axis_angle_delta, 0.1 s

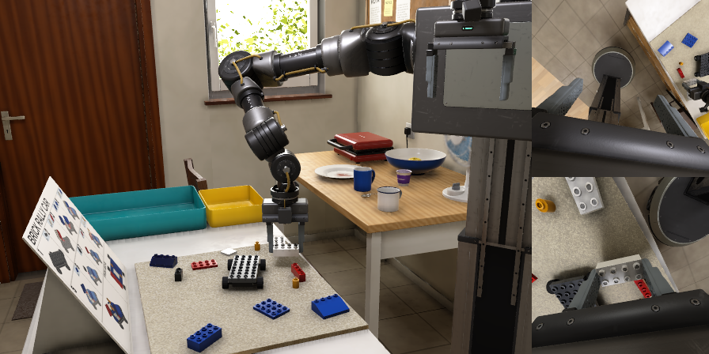R 253 -438 62, 0 1 -100, -52 85 0, 62. L 316 -15 465, 0 0 -100, 0 -100 0, 110. Base. Camera 1257 219 560, -79 -56 -25, -57 82 -3

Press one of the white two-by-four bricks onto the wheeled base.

right position: 4.4 -1.4 3.0; rotation: -0.62 0.78 -0.07 0.2; gripper: 5.3
left position: 0.0 0.0 0.0
base: 0.0 0.0 0.0
